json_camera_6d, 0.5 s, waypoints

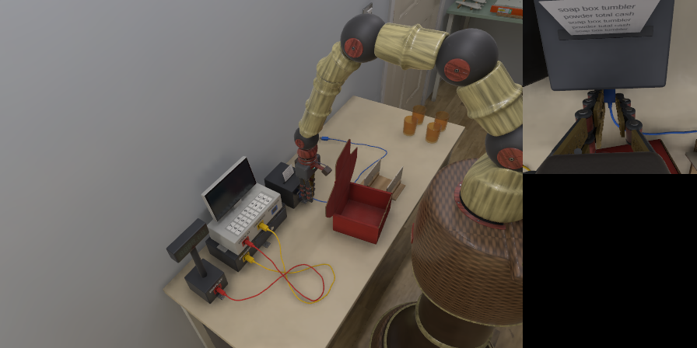R 182 76 1444, 12 71 69, 61 -60 51, 16. Base. Camera 1954, -13 -71 -69
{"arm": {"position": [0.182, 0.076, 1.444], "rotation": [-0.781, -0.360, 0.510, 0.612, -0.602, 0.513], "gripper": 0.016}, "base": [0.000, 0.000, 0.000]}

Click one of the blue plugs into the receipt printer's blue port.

{"arm": {"position": [0.169, 0.069, 1.450], "rotation": [-0.785, -0.382, 0.488, 0.612, -0.602, 0.513], "gripper": 0.000}, "base": [0.000, 0.000, 0.000]}
